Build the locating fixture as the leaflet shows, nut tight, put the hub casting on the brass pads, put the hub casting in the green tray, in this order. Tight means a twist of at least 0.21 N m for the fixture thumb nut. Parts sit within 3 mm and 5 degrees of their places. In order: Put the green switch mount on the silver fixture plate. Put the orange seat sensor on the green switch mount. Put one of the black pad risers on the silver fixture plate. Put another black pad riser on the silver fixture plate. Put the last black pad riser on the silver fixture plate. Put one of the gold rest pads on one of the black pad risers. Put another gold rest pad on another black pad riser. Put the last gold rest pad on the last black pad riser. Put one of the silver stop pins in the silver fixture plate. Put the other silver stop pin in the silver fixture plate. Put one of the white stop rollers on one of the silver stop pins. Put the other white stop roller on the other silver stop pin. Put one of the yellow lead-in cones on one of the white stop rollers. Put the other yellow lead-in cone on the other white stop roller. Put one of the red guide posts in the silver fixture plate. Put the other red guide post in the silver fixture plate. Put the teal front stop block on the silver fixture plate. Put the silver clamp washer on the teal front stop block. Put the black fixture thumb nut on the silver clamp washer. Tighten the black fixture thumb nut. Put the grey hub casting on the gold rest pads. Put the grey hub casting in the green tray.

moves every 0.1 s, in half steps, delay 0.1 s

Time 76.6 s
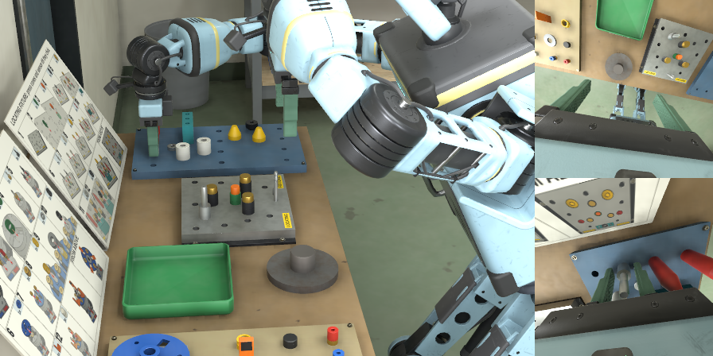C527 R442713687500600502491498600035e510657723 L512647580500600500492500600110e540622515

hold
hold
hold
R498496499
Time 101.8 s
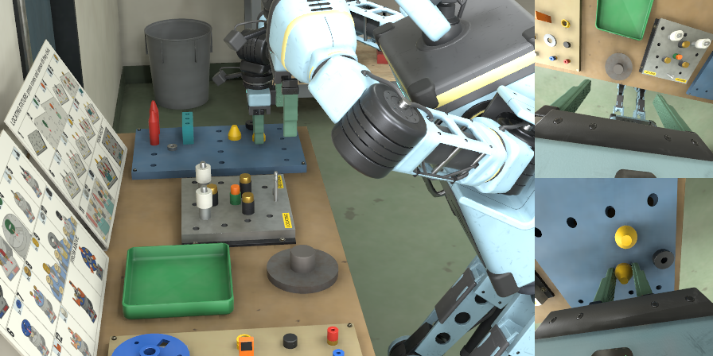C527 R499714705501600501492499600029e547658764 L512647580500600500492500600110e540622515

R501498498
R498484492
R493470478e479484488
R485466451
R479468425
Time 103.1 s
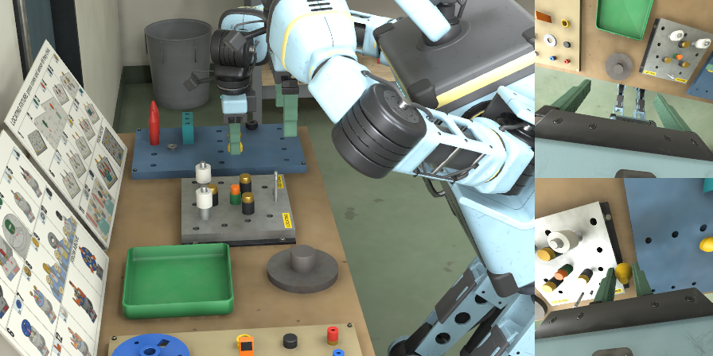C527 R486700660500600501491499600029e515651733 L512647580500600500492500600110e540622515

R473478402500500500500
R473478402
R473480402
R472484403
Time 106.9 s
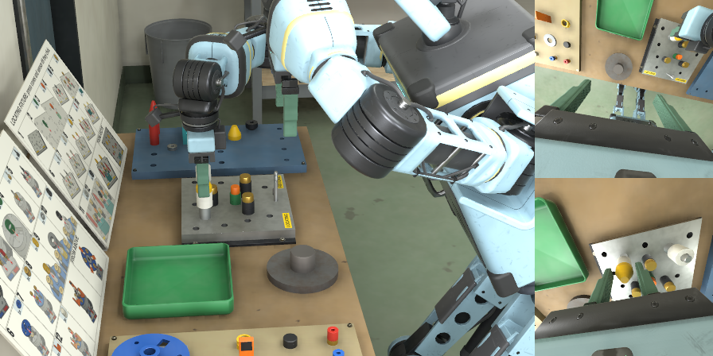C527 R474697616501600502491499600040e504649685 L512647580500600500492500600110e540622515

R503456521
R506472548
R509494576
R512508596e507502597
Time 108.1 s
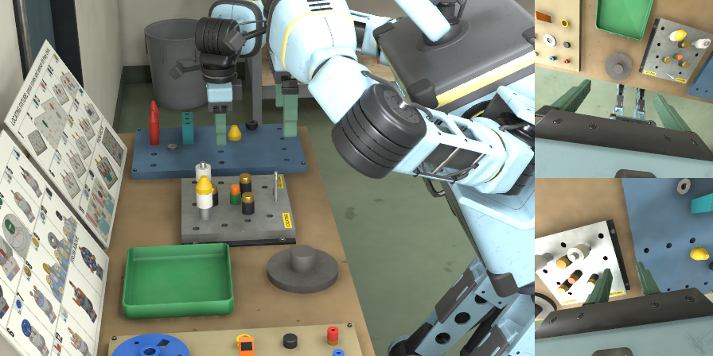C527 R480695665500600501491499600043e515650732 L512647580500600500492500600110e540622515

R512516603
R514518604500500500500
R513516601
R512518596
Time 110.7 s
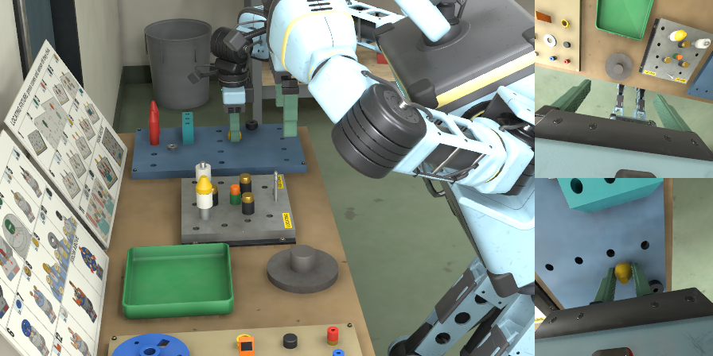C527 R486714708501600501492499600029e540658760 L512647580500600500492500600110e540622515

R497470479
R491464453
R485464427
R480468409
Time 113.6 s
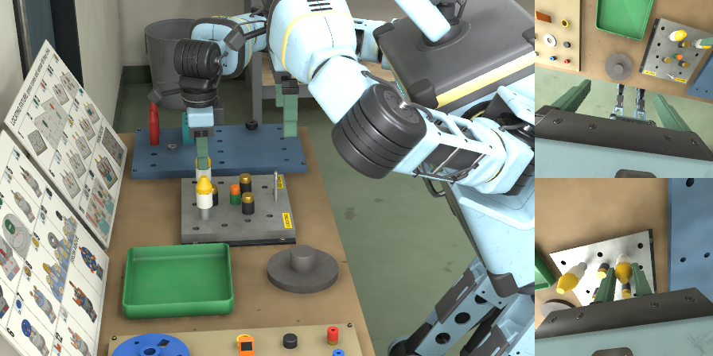C527 R472698642501600501491499600029e506650709 L512647580500600500492500600110e540622515

R500510500
hold
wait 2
R501506503
R501502503500500500515
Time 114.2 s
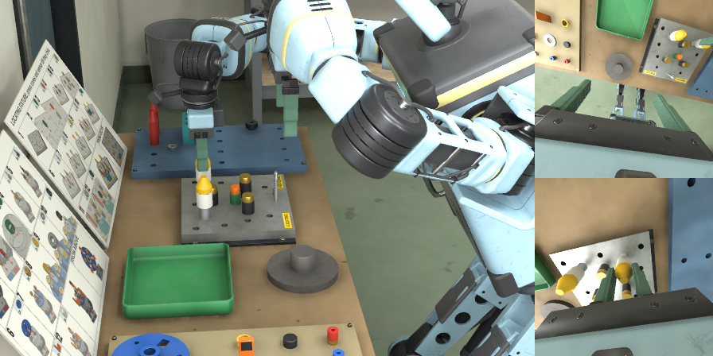C527 R472699642501600500491500600029e506650709 L512647580500600500492500600110e540622515

R501502503500500500512
R500500500
hold
R501496498
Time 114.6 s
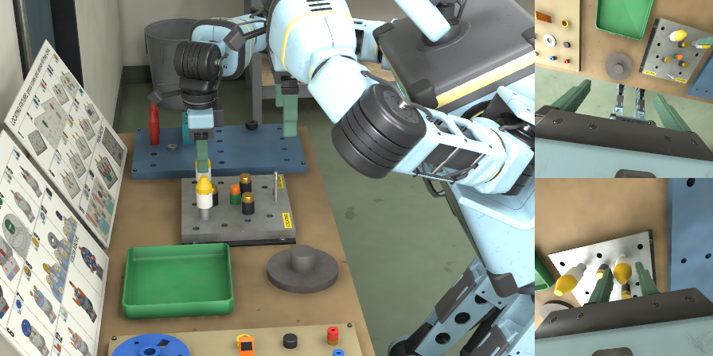C527 R472699642501600500491500600041e506651710 L512647580500600500492500600110e540622515

R500482500
R499464502
R498454506
R493454514
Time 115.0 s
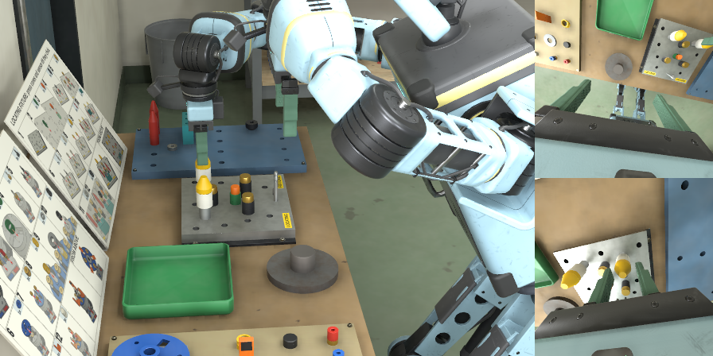C527 R472694642501600500491500600041e506649709 L512647580500600500492500600110e540622515

R479466541
R465480566500500500497
R456494582
R453500587502500501496
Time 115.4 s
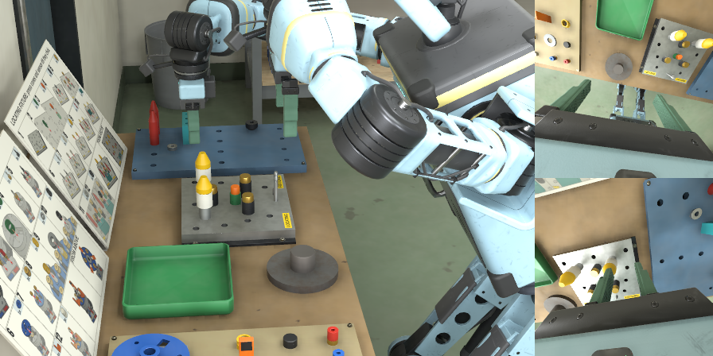C527 R466687652501600500491500600038e508646714 L512647580500600500492500600110e540622515

R455504588
R456504589
R454504589502502501500
R454502589
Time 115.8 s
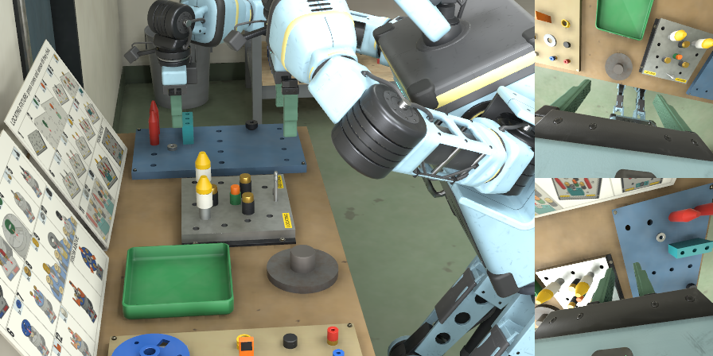C527 R456688672500600501491499600034e510647722 L512647580500600500492500600110e540622515

R454502589
R454504589
R458506583
R462510573501500503500
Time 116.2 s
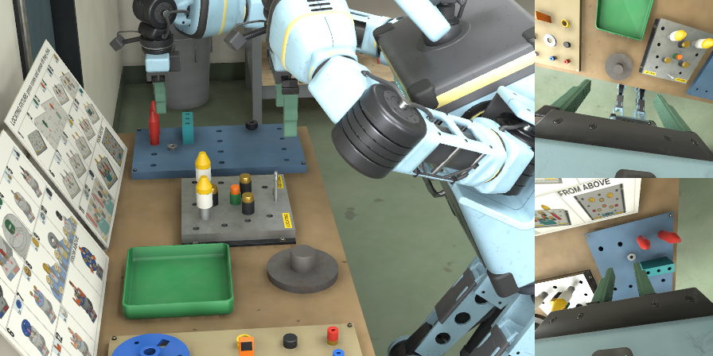C527 R446689691501600501491499600034e512647726 L512647580500600500492500600110e540622515

R472514551
R485516529
R492510512
hold
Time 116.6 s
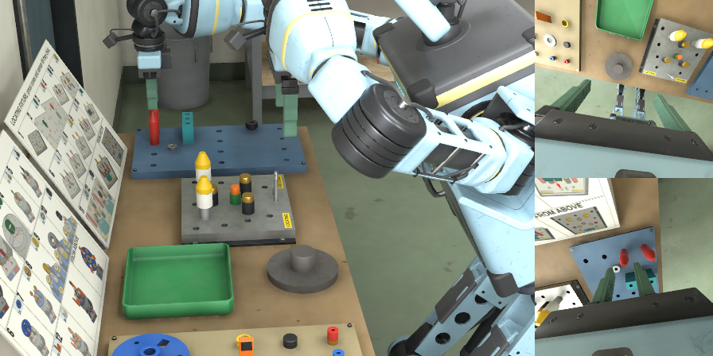C527 R441692701500600501491499600034e512648727 L512647580500600500492500600110e540622515

hold
hold
hold
R501520498
R499540497e502510504
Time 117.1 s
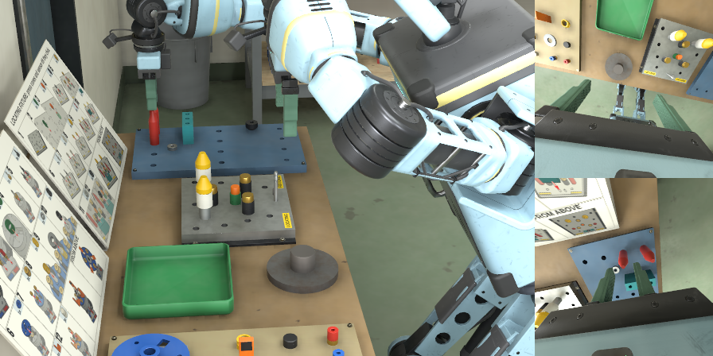C527 R441692701499600501491499600034e512649727 L512647580500600500492500600110e540622515

R499552497
R498548499
R502540501
R500520500
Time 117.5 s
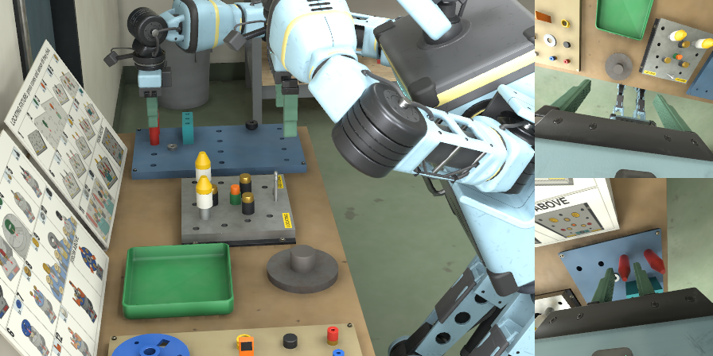C527 R441703701500600502491498600034e512652728 L512647580500600500492500600110e540622515

hold
hold
R500500500500500500466
hold
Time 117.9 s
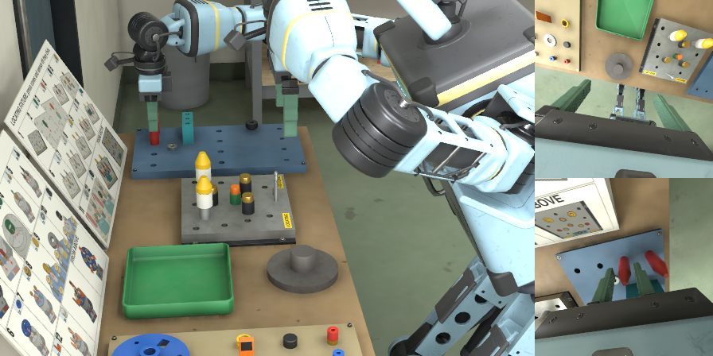C527 R441704701499600501491499600034e513653728 L512647580500600500492500600110e540622515

hold
hold
R500496500
R500482500
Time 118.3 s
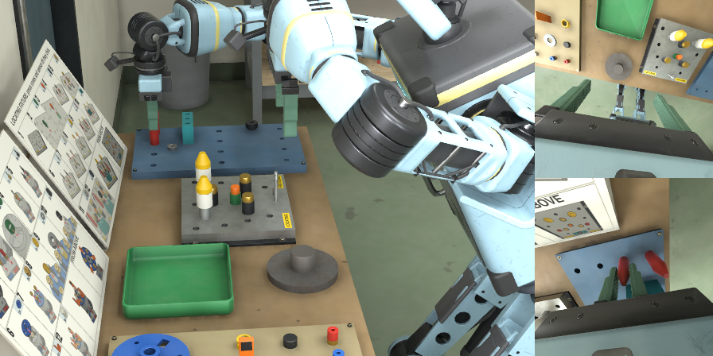C527 R441704701499600501491499600020e513653728 L512647580500600500492500600110e540622515

R501464498
R505452493
R512446482
R527450458
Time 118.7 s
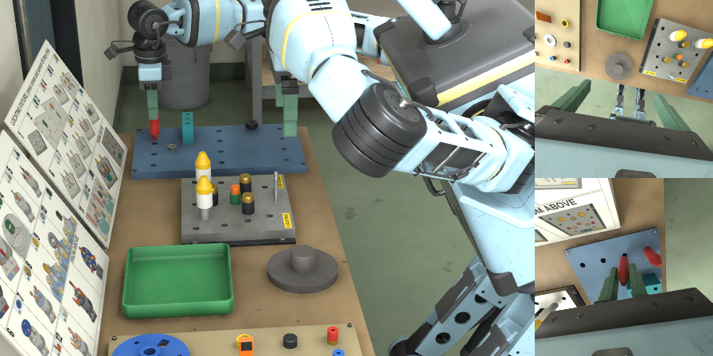C527 R442696700499600501491499600020e513650728 L512647580500600500492500600110e540622515

R541456433
R549464417
R553468412
R553470412499500497500
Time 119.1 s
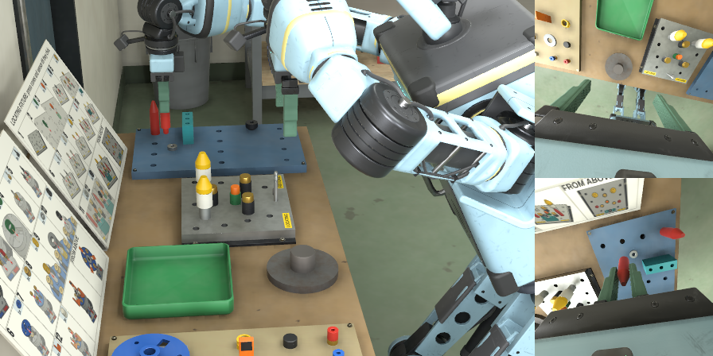C527 R451687685499600502491498600020e513646728 L512647580500600500492500600110e540622515

R553472412
R552470410
R554470411498500499500e488480465
R553470412e488476460
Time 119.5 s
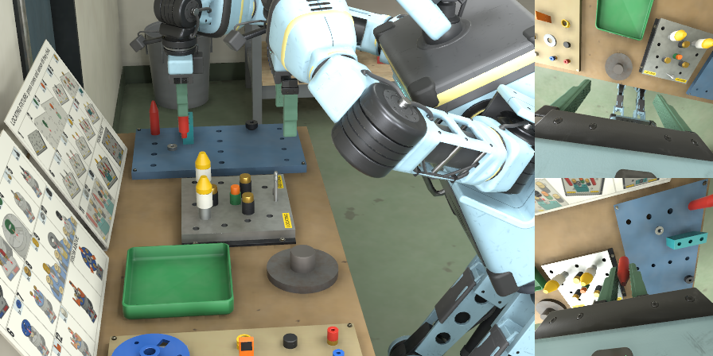C527 R462681665500600502492498600020e511644722 L511647580500600500492500600110e540622515

R553474412e490468457
R554478411e493462454
R555490409e490474447
R555502409e488488443
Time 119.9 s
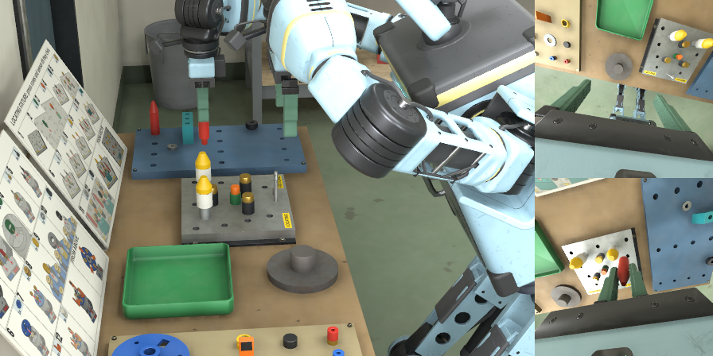C527 R474676646500600501492499600020e509637713 L512647580500600500492500600110e540622515

R554520411e486500442
R553528412e487506438
R553532412e490504437
R549538417
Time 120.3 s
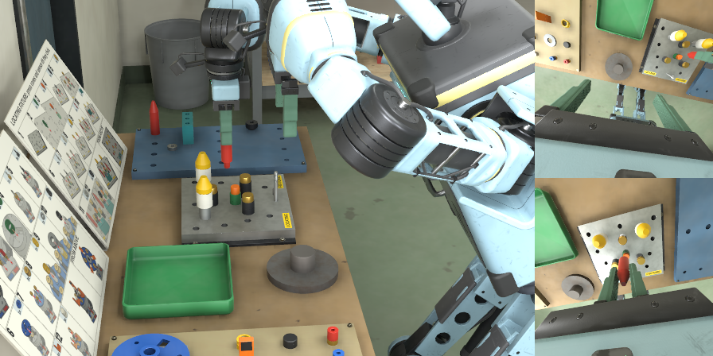C527 R486680626500600501492499600020e507636700 L511647580500600500492500600110e540622515

R544542426498498499500
R529552450
R514556476
R505552493
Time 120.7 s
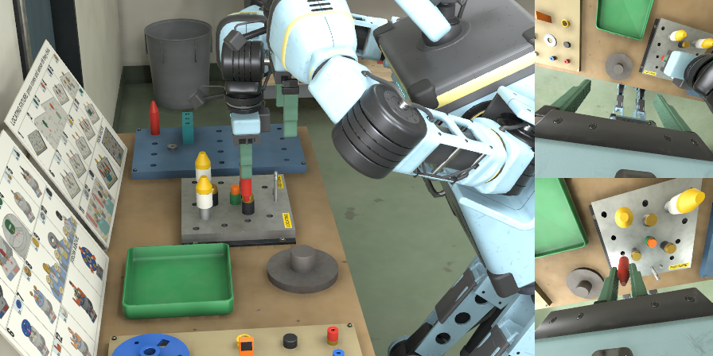C527 R494690613500600501491499600020e505639688 L512647580500600500492500600110e540622515

R502540501
R499520502
R500506500
hold
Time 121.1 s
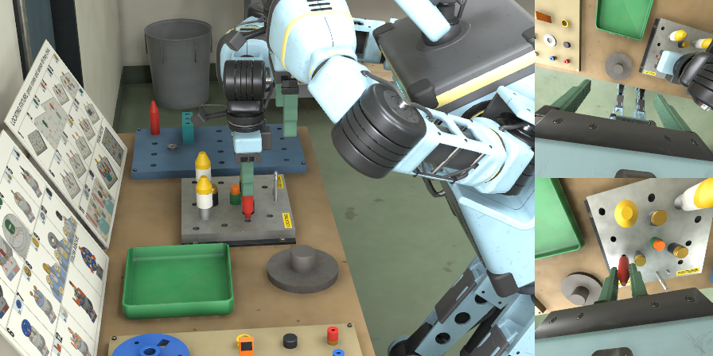C527 R494697613500600500491500600020e504644688 L512647580500600500492500600110e540622515

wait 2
R500502500
R500504500
R500508500
R500510500
R500510500
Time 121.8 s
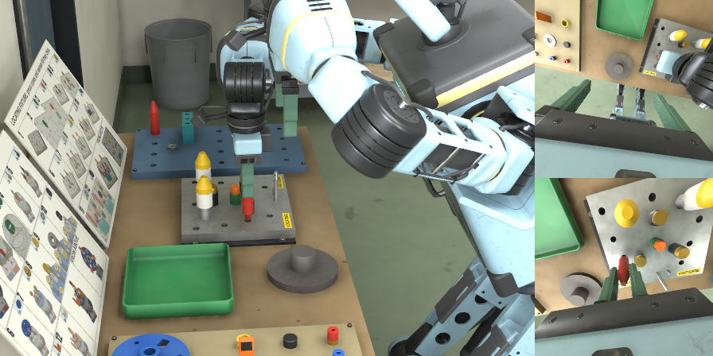C527 R494698613500600500491500600020e504645688 L512647580500600500492500600110e540622515

R500510500
R500510500
R500510500
R500510500
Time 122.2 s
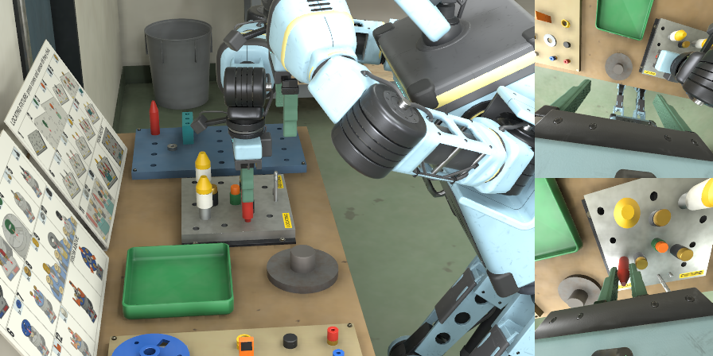C527 R494701613500600501491500600020e504646688 L512647580500600500492500600110e540622515

R500512500
R500508500
R500504500
hold
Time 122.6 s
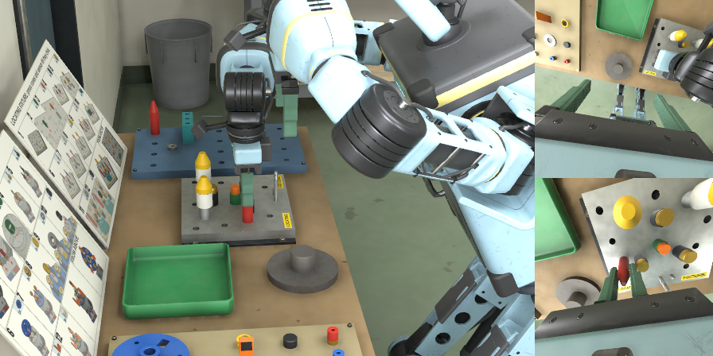C527 R494703613500600500491500600020e504647688 L512647580500600500492500600110e540622515

hold
R500500500
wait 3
R500500500500500500514
R500500500500500500507
hold
hold
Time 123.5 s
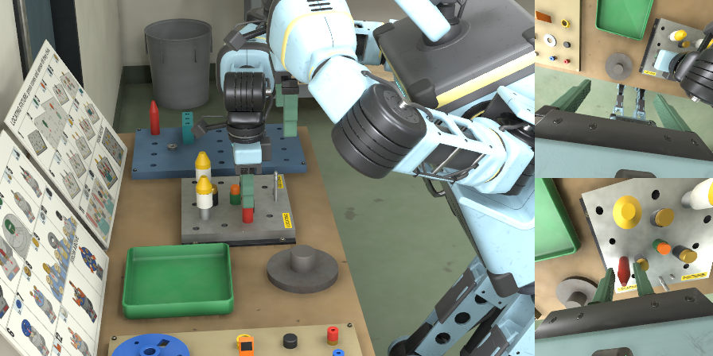C527 R494703613500600500491500600033e504647688 L512647580500600500492500600110e540622515

R500492500
R500476500
R500456500
R500438500
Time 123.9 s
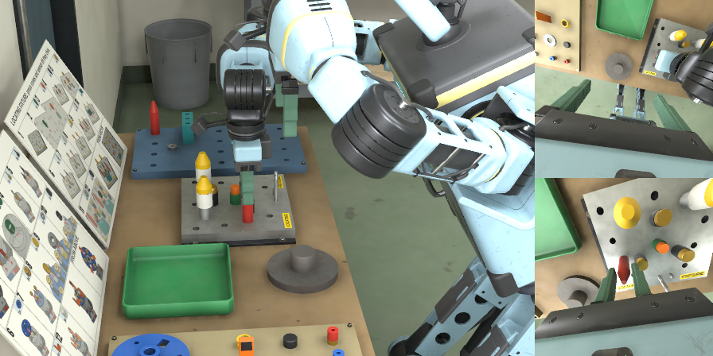C527 R494700613500600500491500600027e504646688 L512647580500600500492500600110e540622515

R496434509
R483450532501502498500
R469472559
R458490580500502500500
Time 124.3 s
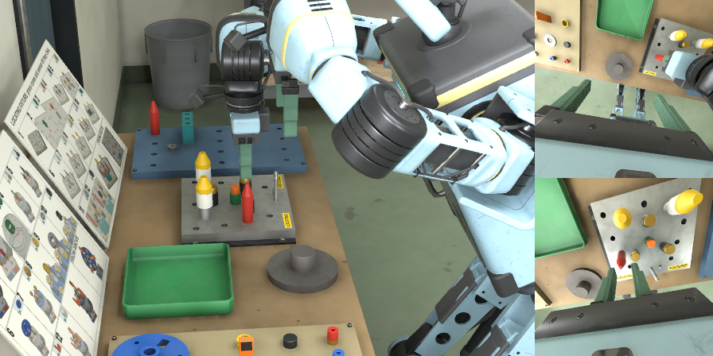C527 R492688616501600501491499600027e505640690 L512647580500600500492500600110e540622515

R451498593
R449502596500502500500
R449504596500504500503e513502569
R449504596
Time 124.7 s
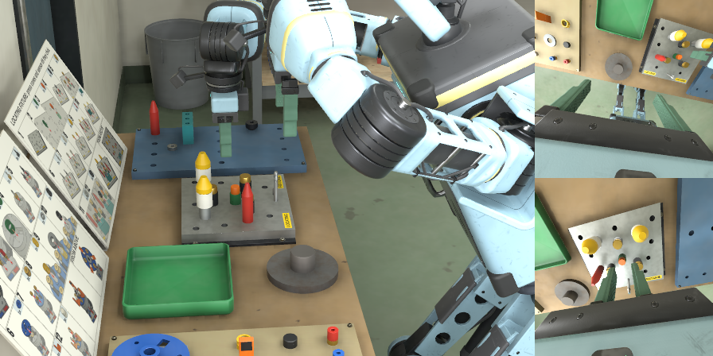C527 R482687635501600500493500600027e506641706 L512647580500600500492500600110e540622515

R449502596502502501500
R450502594502502501500
R450502594502504501503
R450502594
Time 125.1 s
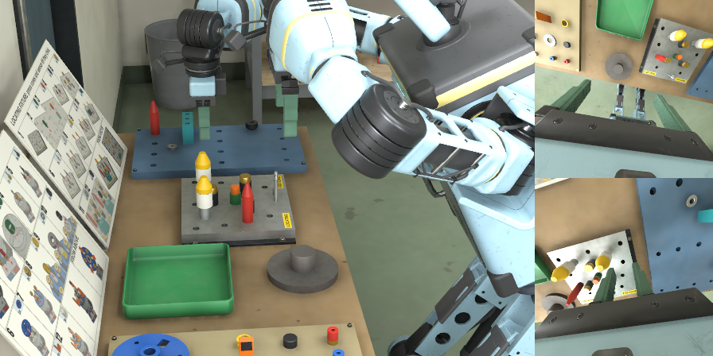C527 R471687655500600501495499600030e510642720 L512647580500600500492500600110e540622515

R447502595
R447502595502502501500
R450502594502504501500e515498527
R450502594
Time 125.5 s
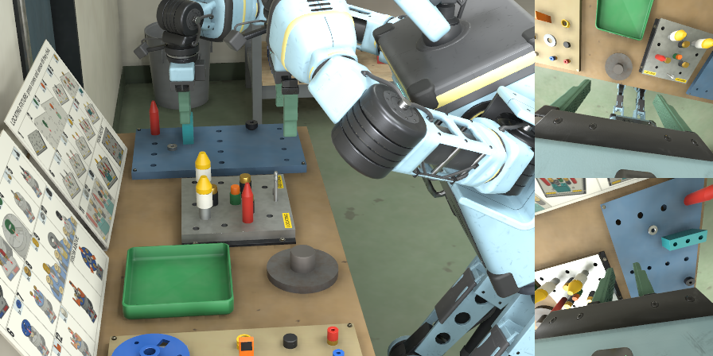C527 R460688676500600501496499600033e514644729 L512647580500600500492500600110e540622515

R449500596501502503500
R449504596500502500500
R450502592500502500500
R453506587502504501500
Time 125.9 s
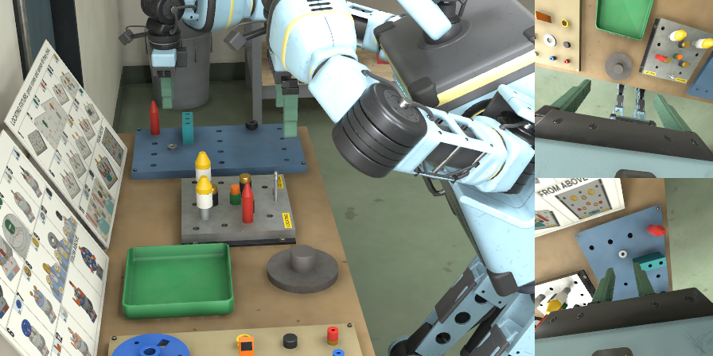C527 R449688697500600501498499600033e516645732 L512647580500600500492500600110e540622515

R461510575
R473516550
R485516526
R492510509
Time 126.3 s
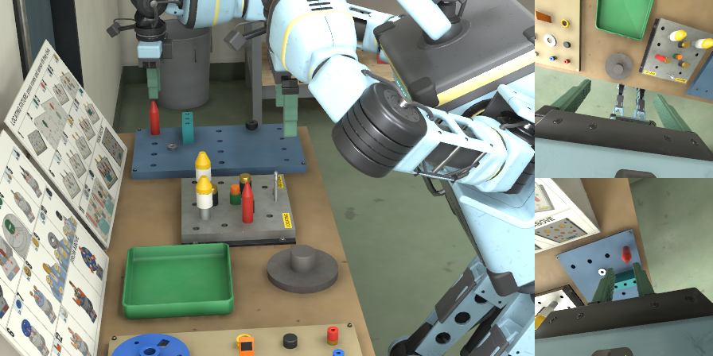C527 R441690713500600501500499600033e515646730 L512647580500600500492500600110e540622515

R497502501
hold
hold
hold
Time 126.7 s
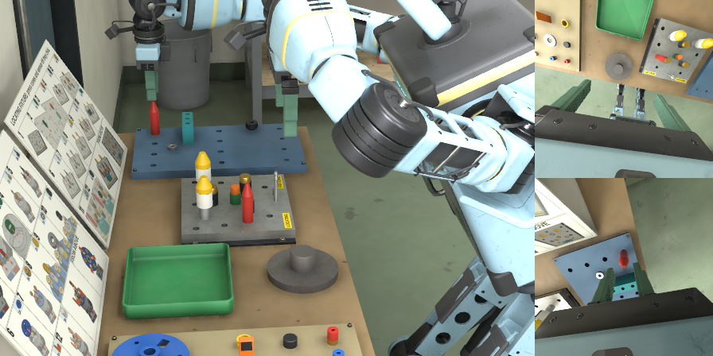C527 R440692714500600502500498600033e514646730 L512647580500600500492500600110e540622515

R500518500499500502500
R503538499
R502552501
R500552500
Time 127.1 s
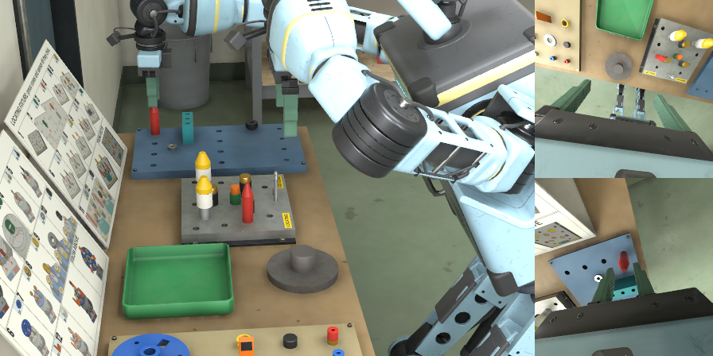C527 R440697714499600501500499600033e515648731 L512647580500600500492500600110e540622515

R500540500
R500520500
R500508500
hold
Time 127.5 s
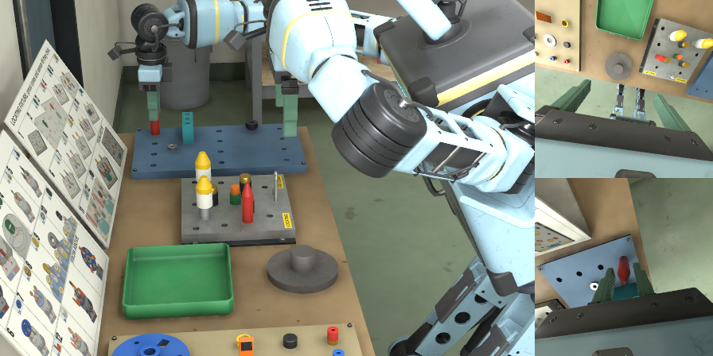C527 R440704714499600501500499600033e515652732 L512647580500600500492500600110e540622515

hold
R500500500498500499467
hold
R498500499500500500500
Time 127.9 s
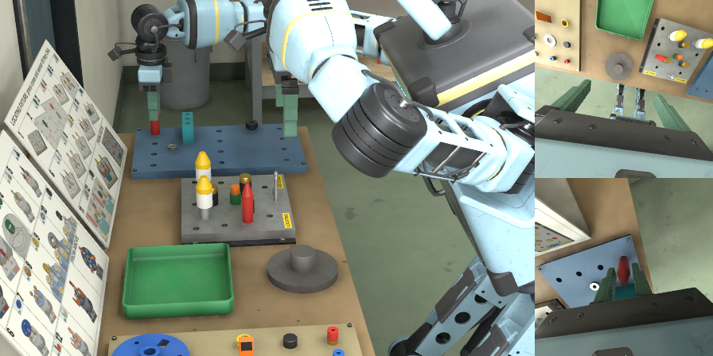C527 R440704714500600501500499600022e515652732 L512647580500600500492500600110e540622515

hold
R500496500
R500482500
R501464498
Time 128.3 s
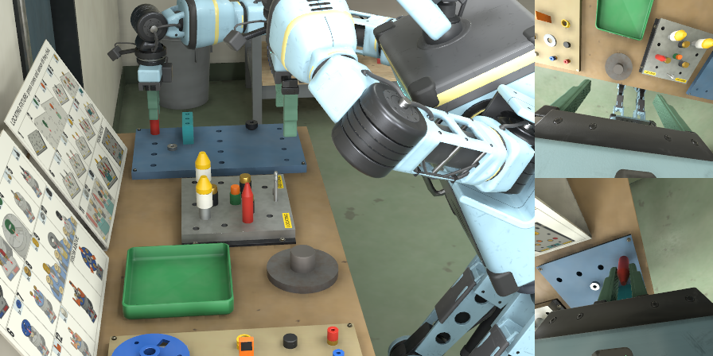C527 R440704714500600501500499600020e515652732 L512647580500600500492500600110e540622515

R507450490
R516444480
R534446458500498500500
R550454437
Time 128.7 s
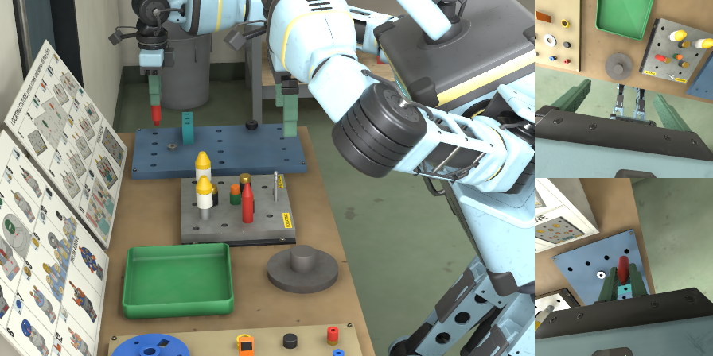C527 R443693711499600501500499600020e515648733 L512647580500600500492500600110e540622515

R559468424501498498500e511482515
R564480417499496497500e511486512
R566496417e504492505
R566506417498498499500
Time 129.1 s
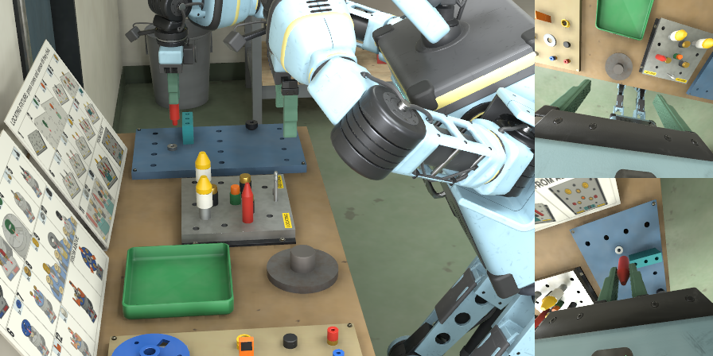C527 R456687694499600501497499600020e518644736 L512647580500600500492500600110e540623515

R566514414498496499500
R566518414499496497500
R566514414499496497500
R566514414
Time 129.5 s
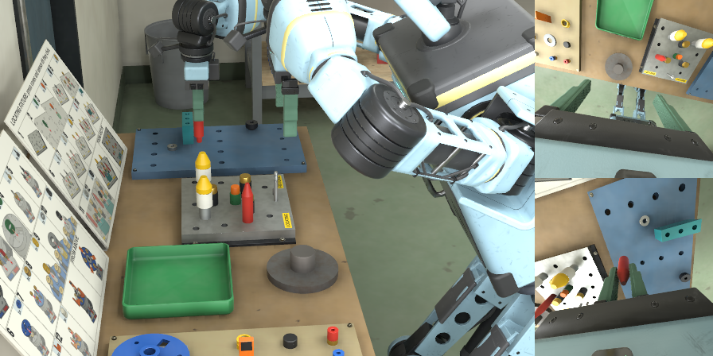C527 R470689676500600501495499600020e518645735 L512647580500600500492500600110e540622515

R565516416498496499500
R564516417e482494466
R560516422498496499500
R555518431
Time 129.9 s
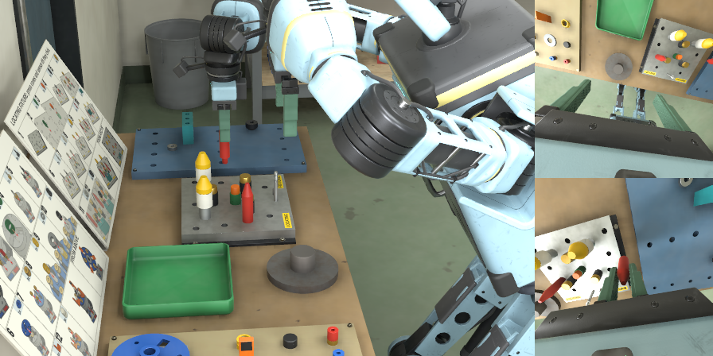C527 R484693658500600501493499600020e514645729 L512647580500600500492500600110e540622515

R539522449501498498500
R522520471
R508512488
hold
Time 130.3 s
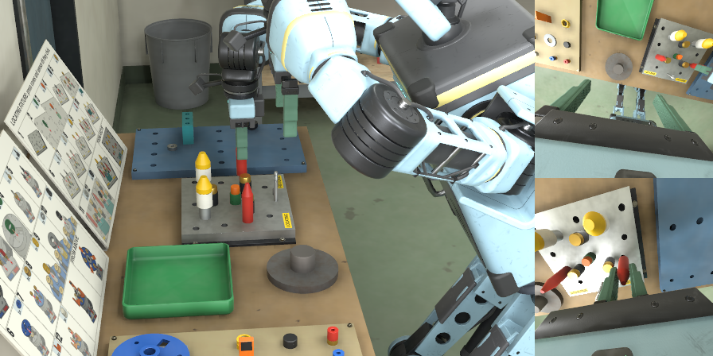C527 R491697649501600501491499600020e510645722 L512647580500600500492500600110e540622515

hold
hold
R500500500
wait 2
R500502500
R502506501498500499500
R502508501
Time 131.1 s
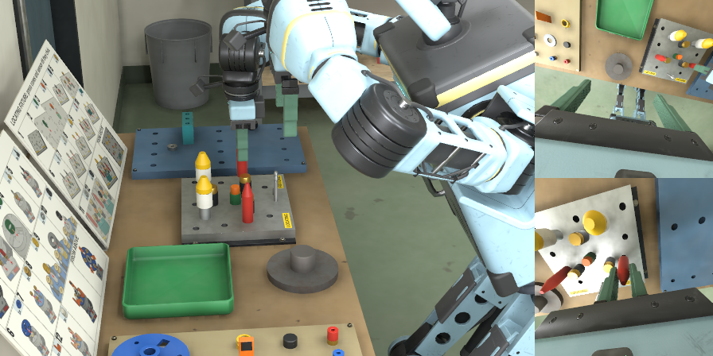C527 R491697648501600501491499600020e510646722 L512647580500600500492500600110e540622515

R500508500
R501510498
R501512498
R500512500
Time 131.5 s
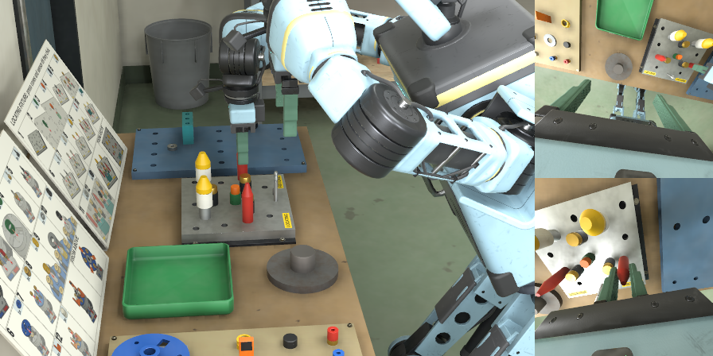C527 R491700648501600500491500600020e510647722 L512647580500600500492500600110e540622515

R500510500
R500510500
R500510500
R500508500
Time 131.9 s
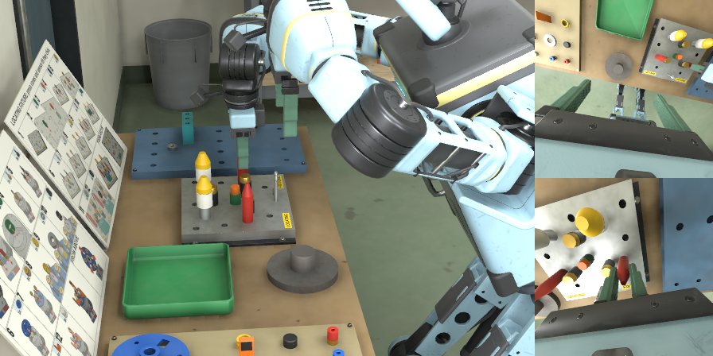C527 R491702648501600500491500600020e510648722 L512647580500600500492500600110e540622515

R500504500
R500502500
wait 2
R500502500500500500515
R500502500500500500507
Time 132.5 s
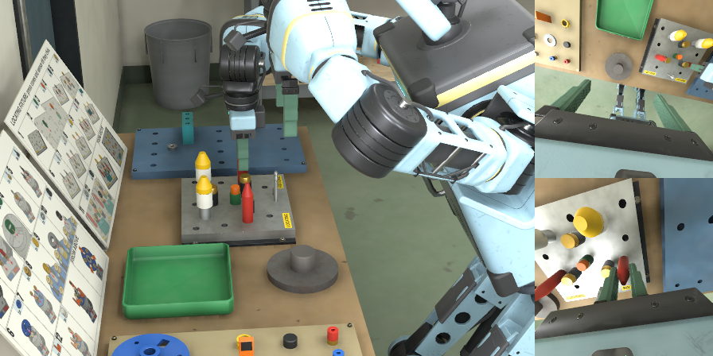C527 R491703648501600501491500600020e510649722 L512647580500600500492500600110e540622515

hold
hold
R500488500
R500468500
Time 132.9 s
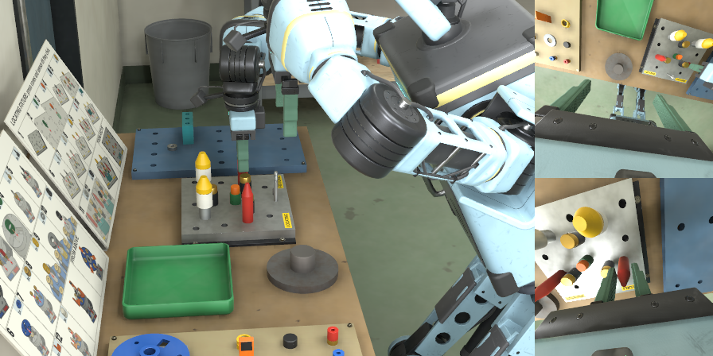C527 R491703648501600501491500600027e510649722 L512647580500600500492500600110e540622515

R500448500
R500434500
R496440509500506500500
R488460521500516500500
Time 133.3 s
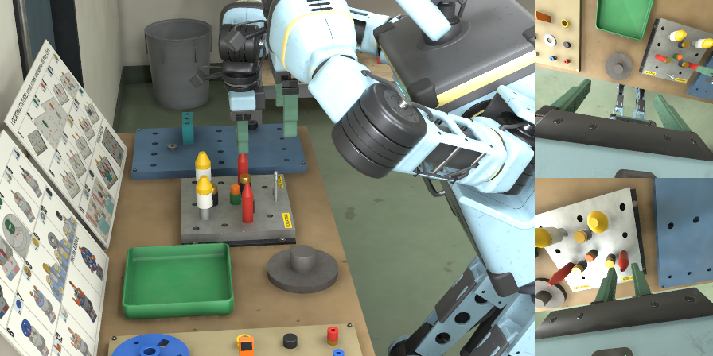C527 R491691649501600500492500600027e511644722 L512647580500600500492500600110e540622515

R482484534501524498500e513484523
R477498545501532498500e516494533
R473504550500536500500
R472506551500538500500
